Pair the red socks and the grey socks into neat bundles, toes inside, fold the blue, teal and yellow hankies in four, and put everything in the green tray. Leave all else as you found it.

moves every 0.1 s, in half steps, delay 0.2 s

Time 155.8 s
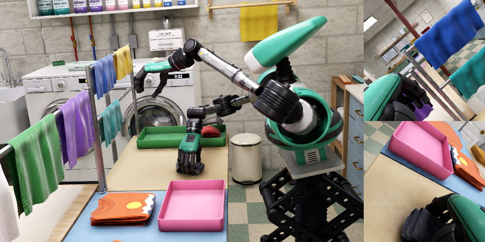C517 R495664632500600500462500407057t515510624i521583625m504581625r487580621l473578609e537630731 L462575592459591512587542475033t515477624i521430625m504429626r488429622l473426609e554572519

Rt500504500i500495500m500495500r500497500
Rt500503500i500497500
Rt500501500i500499500m500499500r500496500l500497500
Rt501505500i500498500m500499500r500495500l500495500
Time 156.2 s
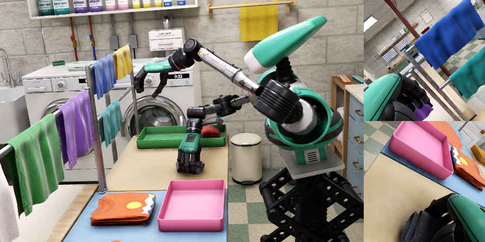C517 R495664632500600500462500407041t515517625i521574625m504573625r487574622l473575609e537630731 L462575592459591512587542475033t515477624i521430625m504429626r488429622l473426609e554572519

Ri500497500r500495500
Rl500497500
Rt500505499i500497500m500498500r500497500l500497500
Rt500504499
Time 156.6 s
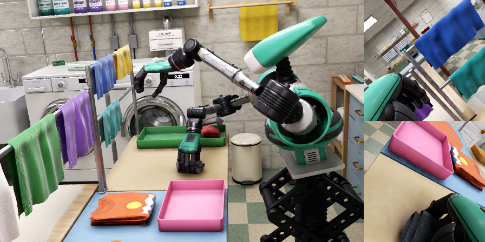C517 R495664632500600500462500407037t515520625i521571625m504572625r487568622l472571609e537630731 L462575592459591512587542475033t515477624i521430625m504429626r488429622l473426609e554572519

Rm500498500r500498500l500498500
Rr500498500l500498500
Rm500499500
Rt500499501
Rr500499500l500499500
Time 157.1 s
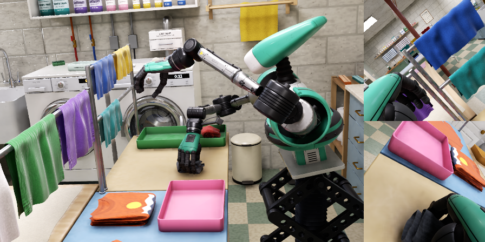C517 R495664632500600500462500407032t515523624i521570625m504570625r487565622l472567609e537630731 L462575592459591512587542475033t515477624i521430625m504429626r488429622l473426609e554572519

Ri500498500m500499500
Rt500501500r500499500l500499500
Ri500498500m500498500r500499500l500498500
Rr500498500
Rt500501500
Ri500498500
Rm500499500
Rt500502500l500499500
Rr500499500
Ri500498500m500499500
Rt500502500r500499500l500499500
Rr500499500
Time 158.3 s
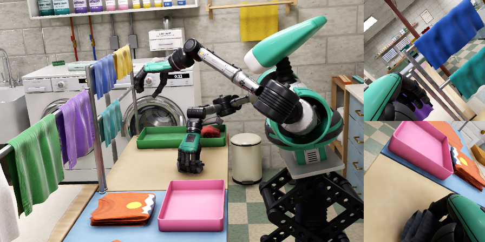C517 R495664632500600500462500407027t515525625i521567626m504566625r487561621l472563609e537630731 L462575592459591512587542475033t515477624i521430625m504429626r488429622l473426609e554572519

Rt500502499i500498499m500499500r500499500l500499500
Rr500499500l500499500
Rm500499500r500499500
Ri500499500
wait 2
R500490500
R500480500
R500470500
R501468502
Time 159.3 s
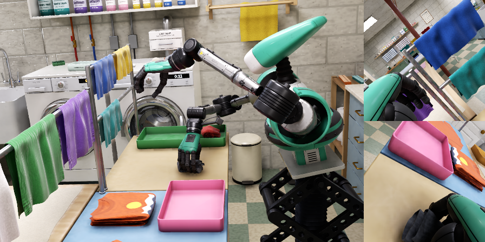C517 R495663632500600500462500407024t515527624i521565625m504565625r487560621l472562609e536630731 L462575592459591512587542475033t515477624i521430625m504429626r488429622l473426609e554572519

R501466504
R501466507
R500466510500498500500e498478507
R503466513
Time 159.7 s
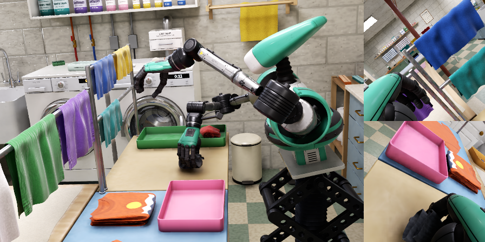C517 R496656633500600500462500407023t515527624i521565625m504565625r487560621l472562609e536627731 L462575592459591512587542475033t515477624i521430625m504429626r488429622l473426609e554572519

R505468519500496500500
R507470525500494500500
R508472529500494500500
R508474532500494500500
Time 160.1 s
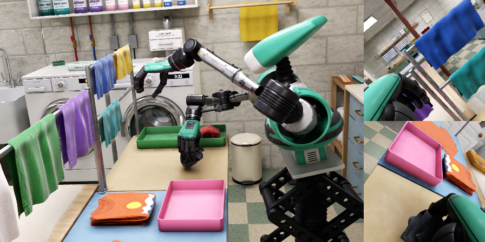C517 R496649637500600500465500406023t515527624i521565625m504565625r487560621l472562609e536623734 L462575592459591512587542475033t515477624i521430625m504429626r488429622l473426609e554572519

R508478532500492500500
R508482532500492500500
R509486531502494499500
R508488527502494499500
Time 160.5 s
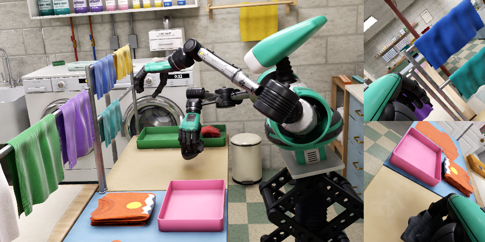C517 R498644643500600500469499405023t515527624i521565625m504565625r487560621l472562609e540621738 L462575592459591512587542475033t515477624i521430625m504429626r488429622l473426609e554572519

R505492516
hold
R500500500
hold
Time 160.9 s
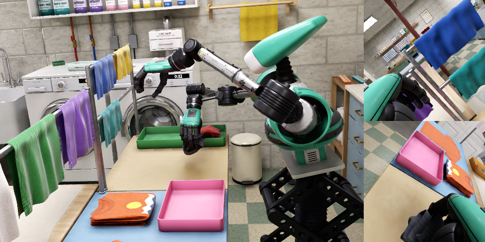C517 R499642647500600500472500404023t515527624i521565625m504565625r487560621l472562609e542621741 L462575592459591512587542475033t515477624i521430625m504429626r488429622l473426609e554572519

R500500503
R503496513500498500500
R507490525500496500500
R509488534500494500500
R510488538500494500500
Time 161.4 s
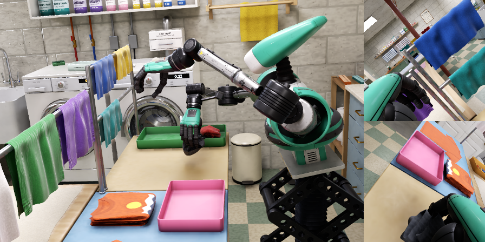C517 R499642649500600500473500404023t515527624i521565625m504565625r487560621l472562609e544620742 L462575592459591512587542475033t515477624i521430625m504429626r488429622l473426609e554572519

R511488542500494500500
R512488544500492500500
R512488547500492500500
R513490551500492500500
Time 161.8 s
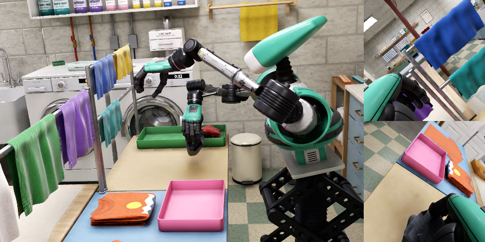C517 R501640657500600500477500403023t515527624i521565625m504565625r487560621l472562609e550619747 L462575592459591512587542475033t515477624i521430625m504429626r488429622l473426609e554572519

R513492554500492500500
R514492556500492497500
R515494557500492497500
R514496563500492500500
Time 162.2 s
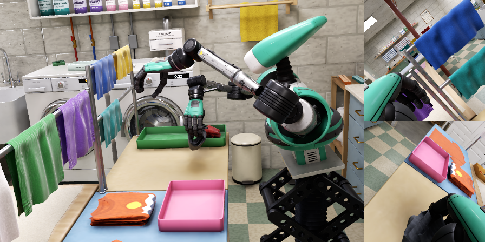C517 R504638668499600500483500401023t515527624i521565625m504565625r487560621l472562609e558616753 L462575592459591512587542475033t515477624i521430625m504429626r488429622l473426609e554572519

R515500567500490500500
R516502574500490500500
R515502580502490499500
R516504584502490499500
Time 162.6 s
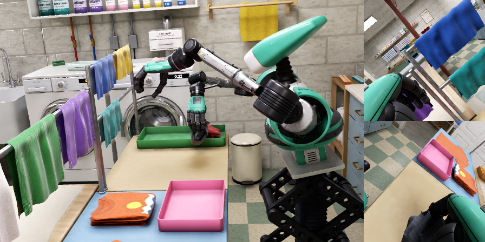C517 R507637681500600499490499401023t515527624i521565625m504565625r487560621l472562609e569612758 L462575592459591512587542475033t515477624i521430625m504429626r488429622l473426609e554572519

R516506584500490500500
R518508583500492500500
R516508574502492499500
R514510563502492499500
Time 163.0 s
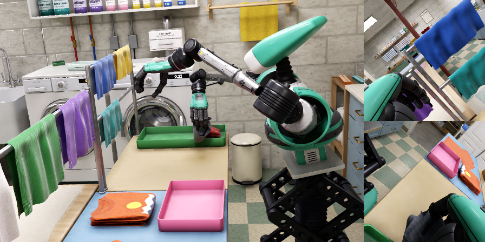C517 R511639698500600499497499400023t515527624i521565625m504565625r487560621l472562609e582605761 L462575592459591512587542475033t515477624i521430625m504429626r488429622l473426609e554572519

R512512547502492499500
R509514531500494500500
R508520517500494500500
R508526509
